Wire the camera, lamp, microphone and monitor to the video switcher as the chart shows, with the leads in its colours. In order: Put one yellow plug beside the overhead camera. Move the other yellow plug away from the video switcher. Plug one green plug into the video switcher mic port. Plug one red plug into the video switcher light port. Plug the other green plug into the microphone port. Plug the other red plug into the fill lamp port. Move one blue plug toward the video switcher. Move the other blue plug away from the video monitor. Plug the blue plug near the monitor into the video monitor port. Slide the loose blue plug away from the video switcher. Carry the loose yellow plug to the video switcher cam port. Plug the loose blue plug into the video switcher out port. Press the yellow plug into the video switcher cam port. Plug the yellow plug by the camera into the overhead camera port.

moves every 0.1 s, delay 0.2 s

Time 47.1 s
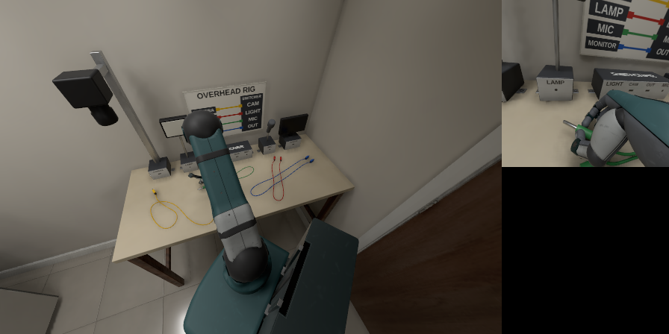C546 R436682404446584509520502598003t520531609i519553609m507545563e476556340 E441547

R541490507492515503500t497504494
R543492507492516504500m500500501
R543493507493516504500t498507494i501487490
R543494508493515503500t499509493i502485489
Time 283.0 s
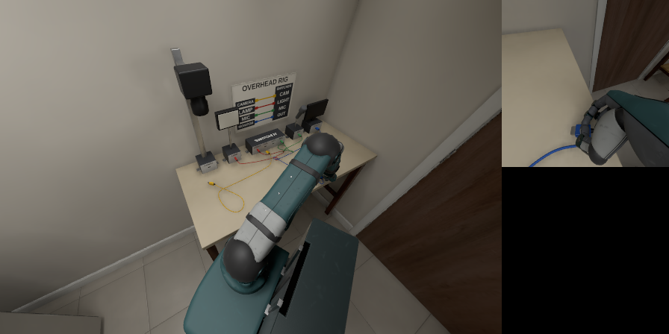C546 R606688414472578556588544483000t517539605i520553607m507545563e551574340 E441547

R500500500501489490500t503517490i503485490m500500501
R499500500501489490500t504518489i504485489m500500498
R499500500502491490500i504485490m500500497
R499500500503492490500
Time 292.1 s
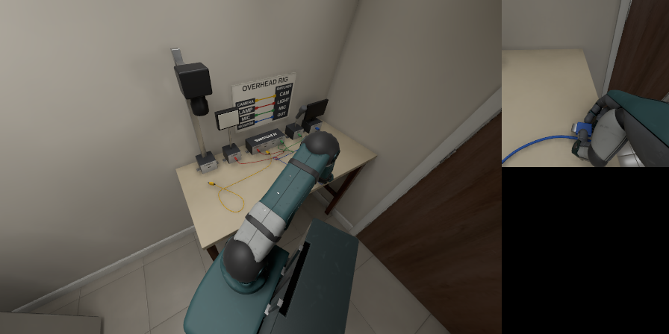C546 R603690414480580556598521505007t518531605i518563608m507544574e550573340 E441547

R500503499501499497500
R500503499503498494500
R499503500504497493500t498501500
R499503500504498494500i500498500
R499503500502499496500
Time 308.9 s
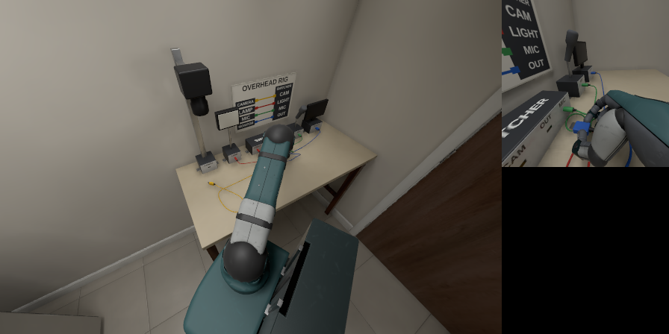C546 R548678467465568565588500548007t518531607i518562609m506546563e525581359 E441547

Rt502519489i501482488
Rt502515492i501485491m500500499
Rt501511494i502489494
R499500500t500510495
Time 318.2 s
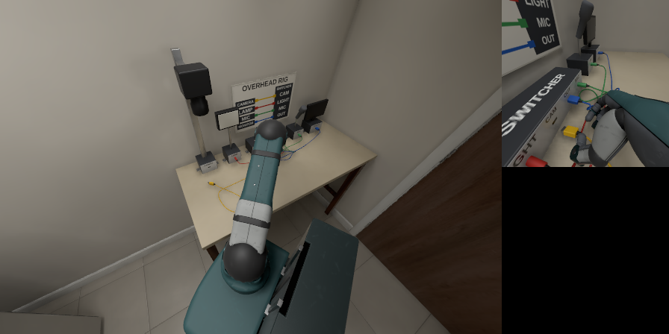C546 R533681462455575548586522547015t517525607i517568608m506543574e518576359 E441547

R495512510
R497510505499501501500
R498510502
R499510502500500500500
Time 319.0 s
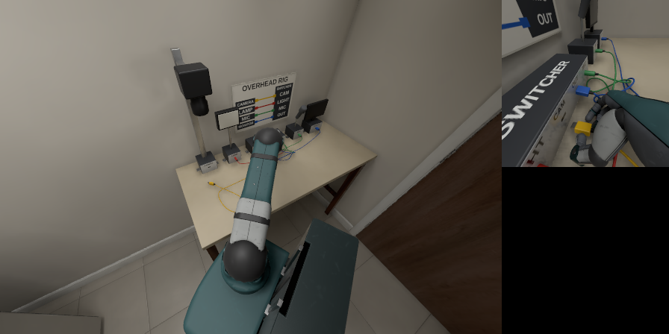C546 R530689467452575546585528544015t517525607i517568608m506543574e518585363 E441547

hold
Rt501505500i501495500
hold
Ri500496500
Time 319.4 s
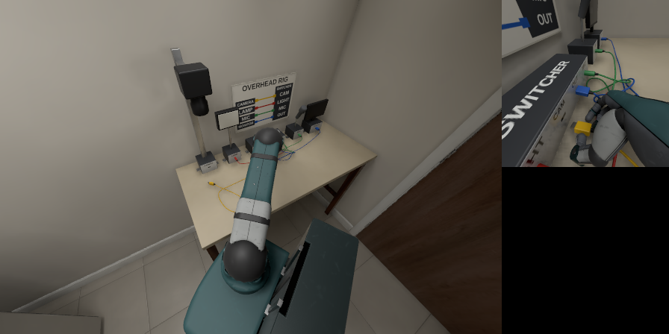C546 R530689467452575546585528544014t517526607i517567608m506543574e518585363 E441547

Rt500499499i500499499
Rt500502498i501495498m500500498
Rt501507497i502491496m500500497
Rt500506498i501494498m500500497
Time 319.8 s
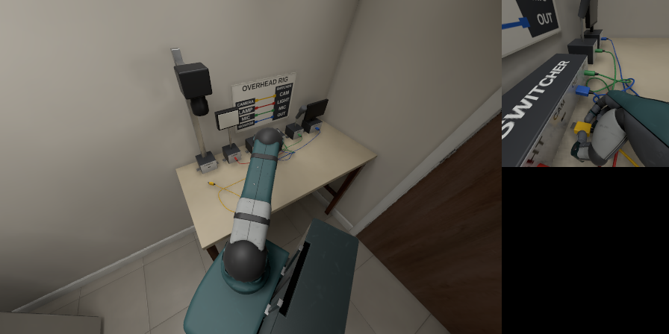C546 R530689467452575546585528544009t518529606i518563607m506543574e518585363 E441547

Rt500504499m500500497
Rt500503499i500496499m500500497
Ri500497499m500500497
R500500500t500502499i500497499m500500497
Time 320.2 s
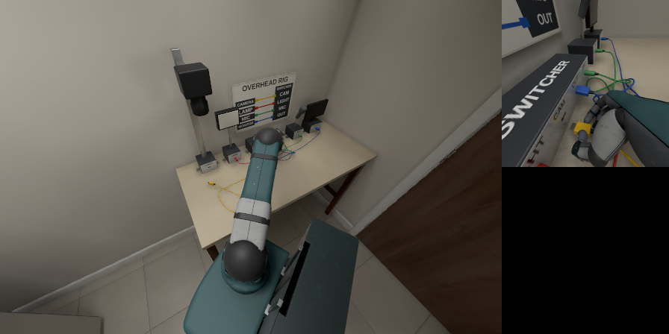C546 R530689467452575546585528544007t518531606i518562607m506543570e518585363 E441547

Rm500501498
hold
Rm500500501
Rt500501499i500497499
R500500500501500500500i500498499m500500502
R499501500505498498500m500500502
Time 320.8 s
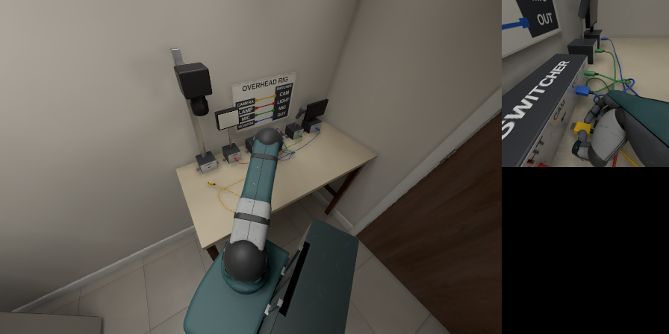C546 R530689467452575546585528544007t518531607i518562608m506544567e518585363 E441547

R499502499509497495500i500498500m500500503
R499502499511497494500t500500499
R499502499512498495500m500500502
R498503499512498495500
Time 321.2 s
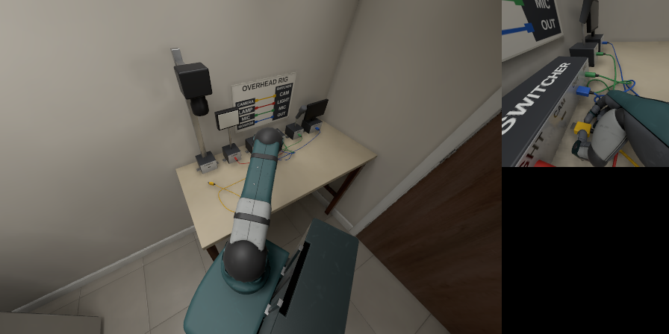C546 R530689467454572553585518549007t518531606i518562608m506544571e518585363 E441547

R498503499512498495500m500500501
R498503499512499496500t499500500m500500501
R499504499511499496500
R499504500507499497500m500500501
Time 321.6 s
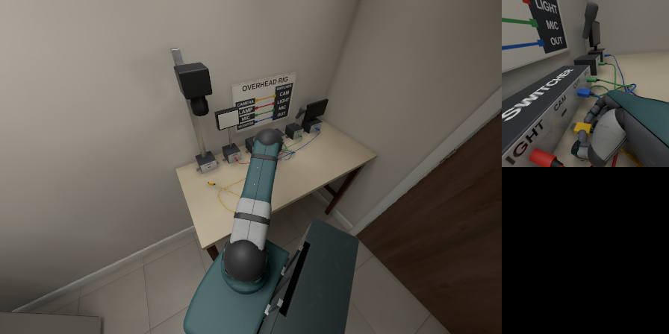C546 R530690467458564564585503553008t518530606i518562608m506543572e518587364 E441547

hold
hold
hold
hold
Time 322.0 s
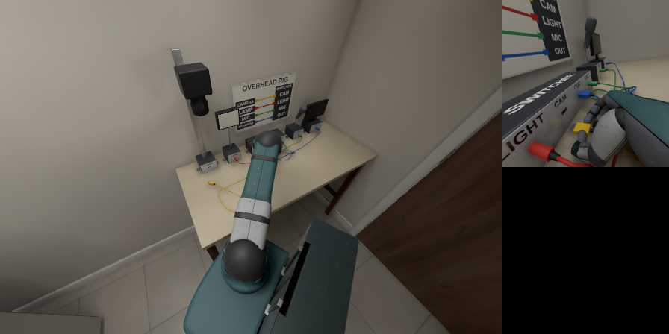C546 R530690467459562567584497554008t518530606i518561608m507543571e518589364 E441547

Rt500503499i501497498
Rt500509496i502491495m499500500
Rt501516493i503485492m500500498
Rt502520489i504481488m500500497
Rm500500497
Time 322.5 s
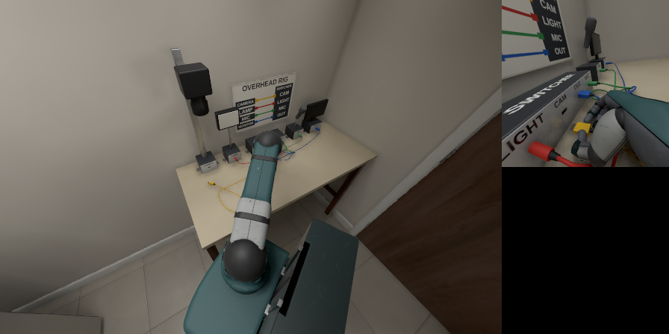C546 R530690467459562567584498554007t519531606i519561608m506544571e518589364 E441547

Rt501521489m500500497
Rm500500497
Rm500500497
hold
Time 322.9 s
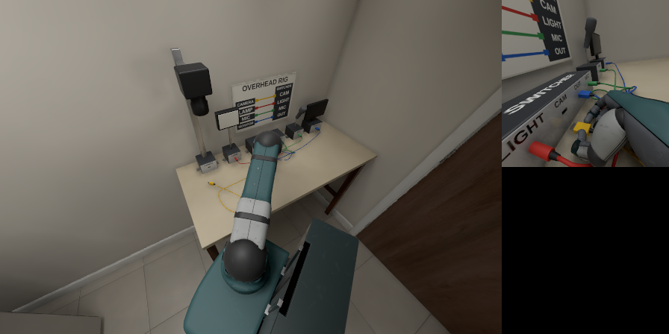C546 R529690467459561567584497554007t519531607i518561608m506544567e518589364 E441547

R500501500m500501498
R500497498
R501491498
R502484500499501501500m500501498
R502482502499501502500
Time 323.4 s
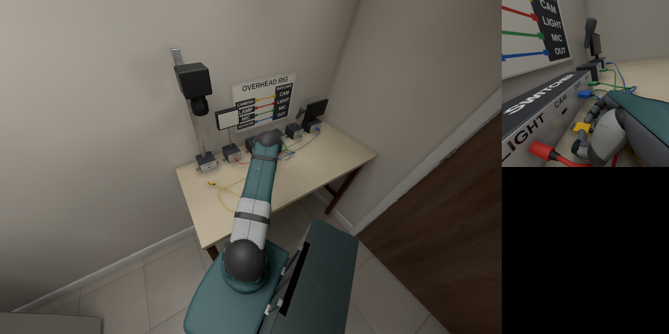C546 R530689466459562567584498554007t519531607i518561608m506544564e518587363 E441547

R500487502499501502500
R499492503
hold
R499498501
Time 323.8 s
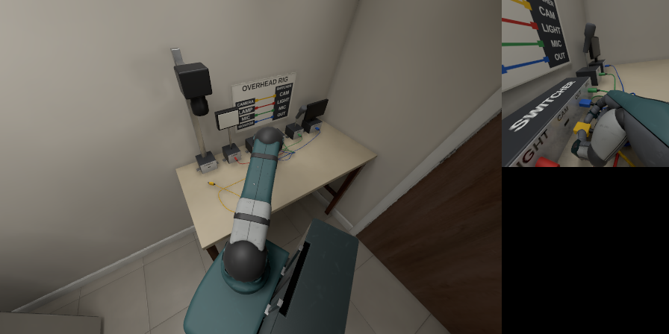C546 R530683467458561567585500553008t519531607i518561608m506545562e517583362 E441547

hold
hold
hold
R499498502
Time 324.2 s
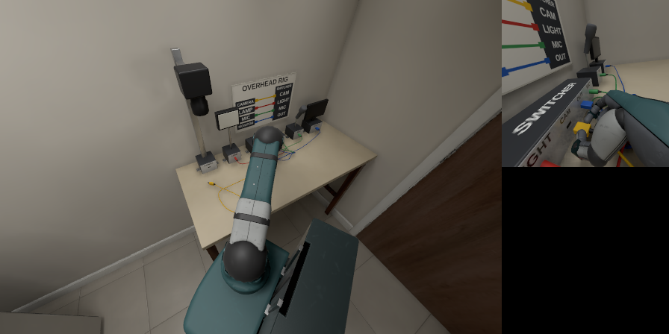C546 R530682467458561567585500553008t519531607i518561608m506545562e517583362 E441547

R497496503500499500500
R498498504
R500501503
R500502503
hold
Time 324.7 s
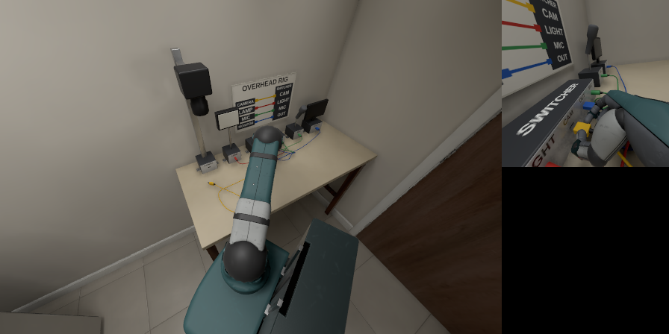C546 R529682469458562567585500553008t519531607i518561608m506545562e517583362 E441547

R499500501
R498499501
R499500502
R499501503
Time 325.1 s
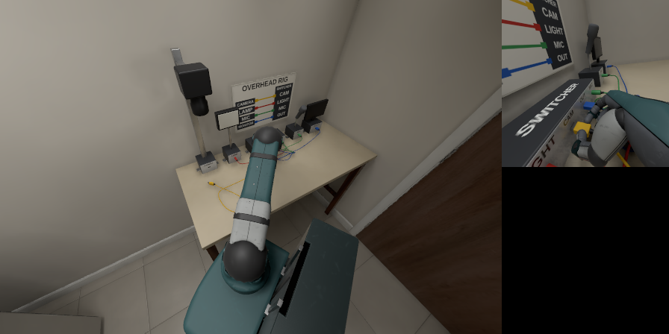C546 R529682469458561567585500553008t518531607i518561608m506545562e517584362 E441547

hold
R498499502
R498500503
hold
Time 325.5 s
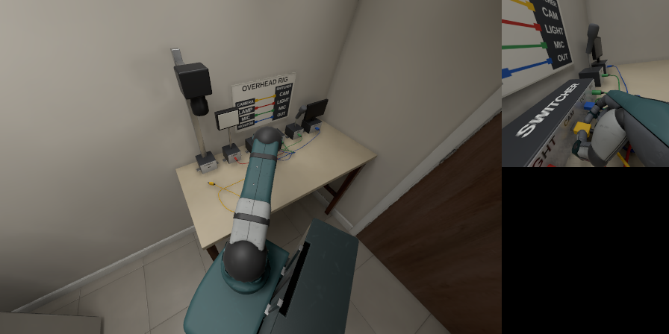C546 R529681469458561567584501553008t518531607i518561608m506545562e517584362 E441547

hold
hold
hold
R497500503
R495500505500499500500
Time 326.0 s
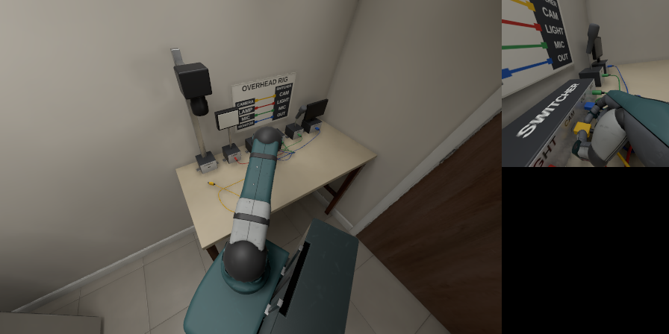C546 R528681470457561566584501554008t518531607i518561608m506545562e517584363 E441547

R494500506
R494500506500499499500
R493500507
R493500508500499500500
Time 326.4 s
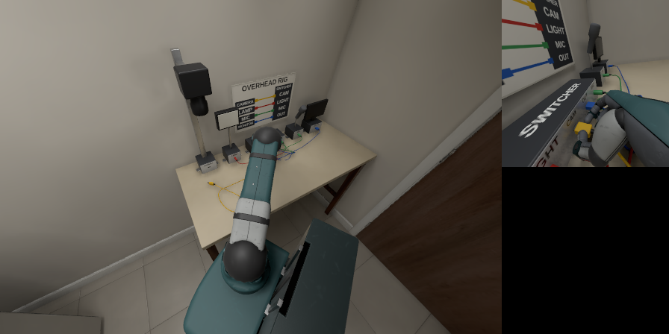C546 R528681470457562566584501554008t517531607i518562608m506545562e516584363 E441547

R492501509500499500500
R492501508
R494501505
hold
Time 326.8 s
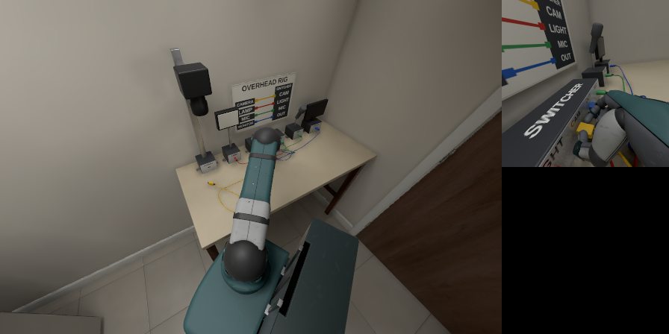C546 R526681472456561566584501555007t516531606i518562608m506545562e515585363 E441547

R497502502
R499502501
R500502500
R500502499500500500500
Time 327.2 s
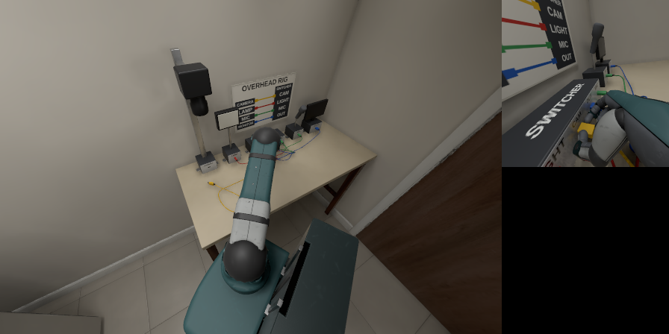C546 R527681472457561566584500555008t516531606i518562608m506545562e516585363 E441547

hold
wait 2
R500502499t501511495i502489494
Rt499500500i500499500
Rt500498500i500502500
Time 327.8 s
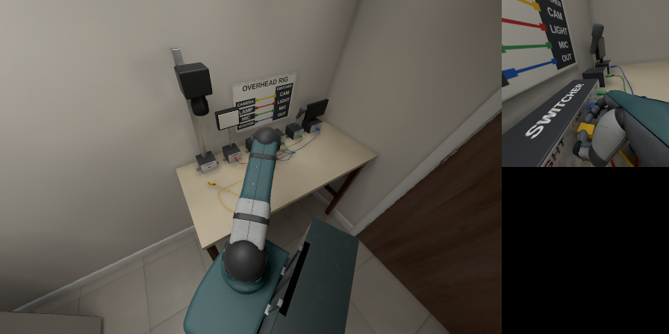C546 R527681472457561566584500555007t517531606i518562608m506545562e516585363 E441547

Rt499495501i499505500
Rt499494500i499507499m500499503
Rt500494500m500499506
Rt501499500i500502500m500500507
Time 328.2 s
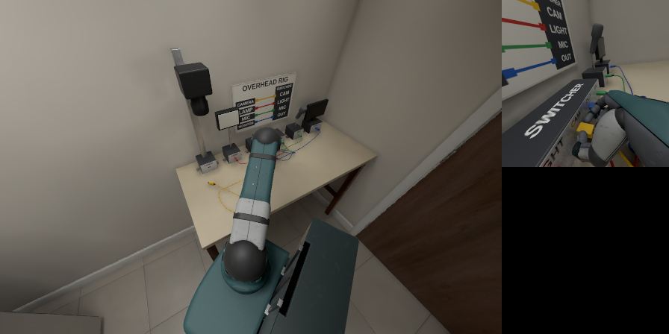C546 R527682471457562566584500554014t516527607i517566608m506545563e516585363 E441547

Rt501501500m500500506
Ri500499500m500500505
R500499500m500500503
R501495497500500500500m500500503
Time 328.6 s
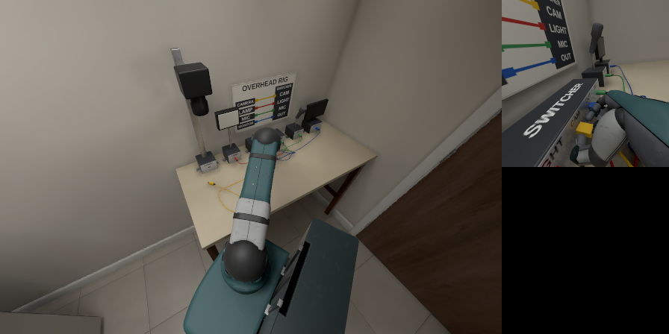C546 R527681472457562566584500554016t517525607i517569608m506544570e516585363 E441547

R504489493500501500500m500500503
R506484488m500499502
R507482484499501499500
R508484477497501498500
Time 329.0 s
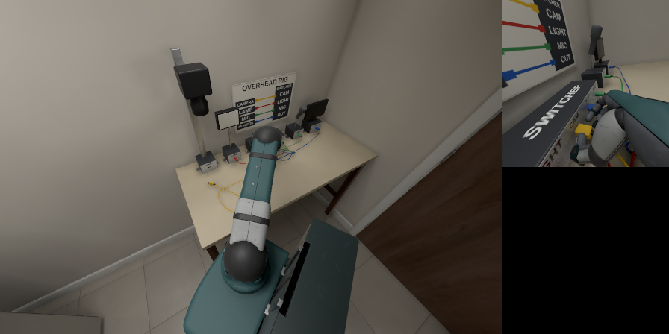C546 R528678469457562566584500554015t517526607i517568608m506544574e517580361 E441547

R510487468496501497500
R510492460495500497500
R509498456493500496500
R510505455493500496500
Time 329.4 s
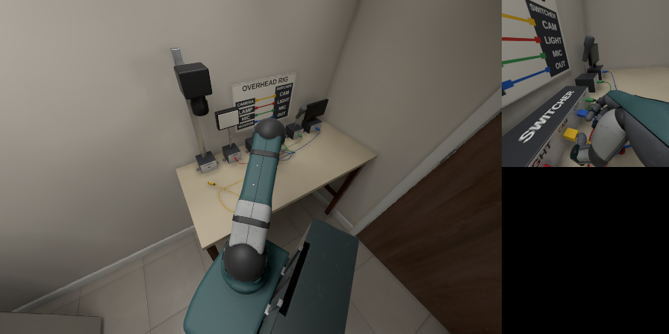C546 R533672458460566564585499553015t517526607i517568608m506543574e518569354 E441547

R509512456493500496500
R508515461494500497500
R507515468495500497500
R505510478496500498500
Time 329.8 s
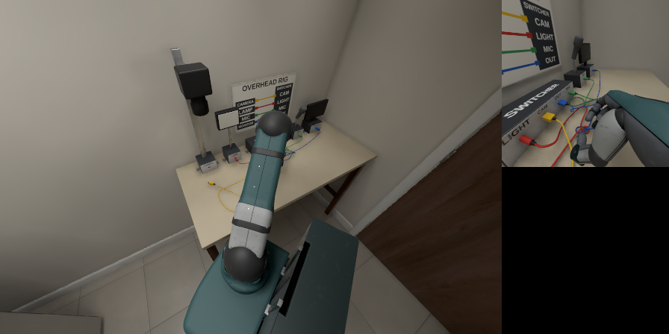C546 R537675439465574558585500553015t517526607i517568608m506543574e520562349 E441547

R502504490
hold
R500501500
hold
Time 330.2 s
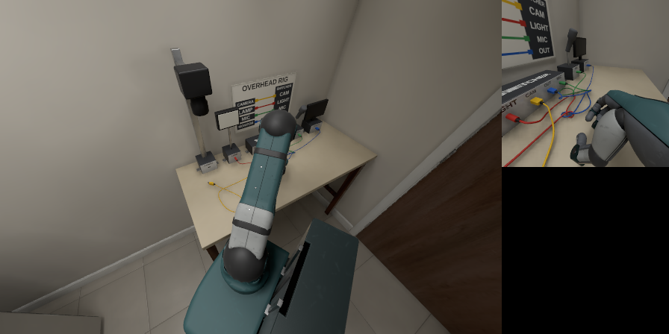C546 R539679431466577555585500553015t517526607i517568608m506543574e522562348 E441547

B499500503
B497500510
B494500522
B491500534
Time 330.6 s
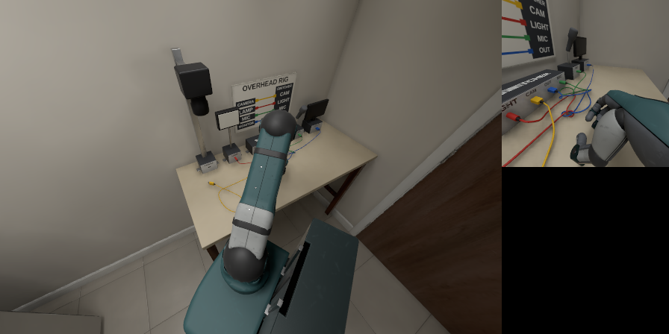C546 R539679431466577555585500553015t517526607i517568608m506543574e522562348 E441547

R499500500 B488500544
B485499553
B483499562
R500499500 B481499569
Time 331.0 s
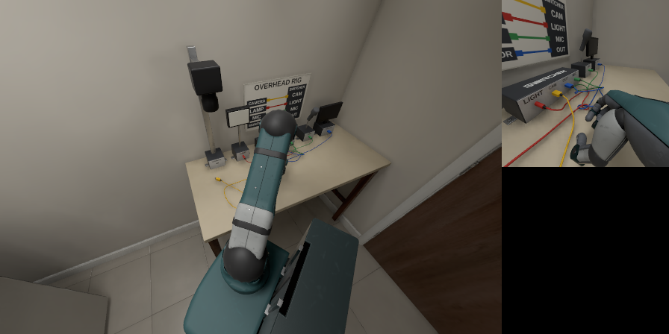C546 R539679431466577555585500553015t517526607i517568608m506543574e522562348 E441547

B480499573
R499500500 B479498577
B478498579
B478498579
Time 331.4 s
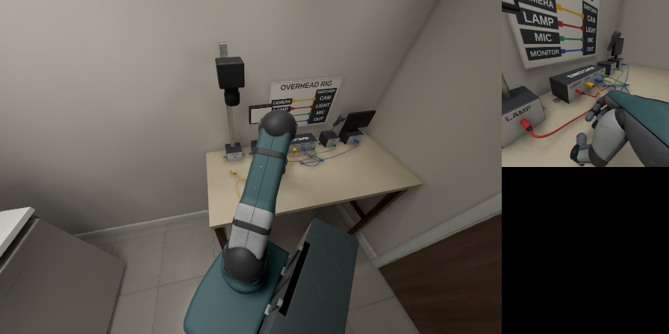C546 R539679431466577555585500553015t517526607i517568608m506543574e522562348 E441547

B478498577
B479498573
B481499568
B483499561
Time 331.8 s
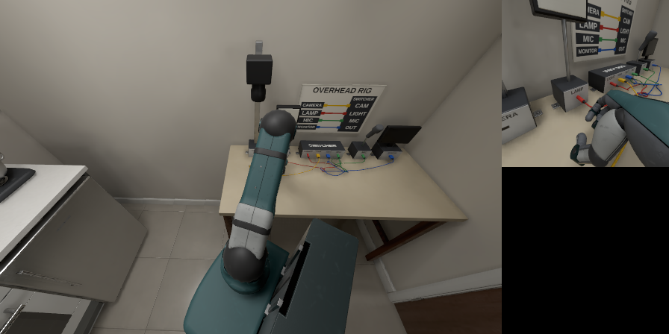C546 R539679431466577555585500553015t517526607i517568608m506543574e522562348 E441547

B485499554
R500500500 B487499545
B490499535
R500500500 B494499524
